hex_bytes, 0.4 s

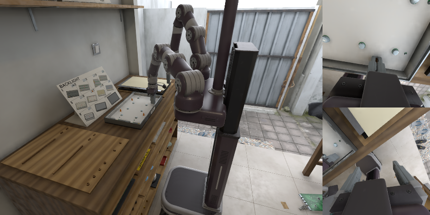R 86 485 1282, 0 100 -1, 68 1 73, 94. L -71 607 1152, -2 100 -1, 31 1 95, 7. Base. Camera 637, -1 50 87, 100 1 0

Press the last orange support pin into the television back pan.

82082A8027DB8738540007FE8037F4800800800FFF800800800
